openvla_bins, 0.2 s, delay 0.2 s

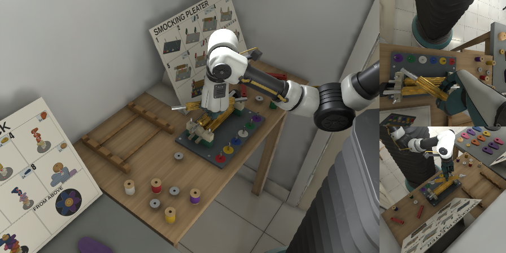R 61 -69 1007, -27 11 96, 18 98 -6, 18, tips 15 32 124, 24 64 126, 6 64 125, -10 42 56, -22 42 51. Base. Camera 789, 3 -70 -71

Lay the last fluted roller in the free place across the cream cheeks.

137 127 129 137 106 105 7 128 128 128 128 128 128 128 128 128 128 128 128 128 128 128 128 128 128
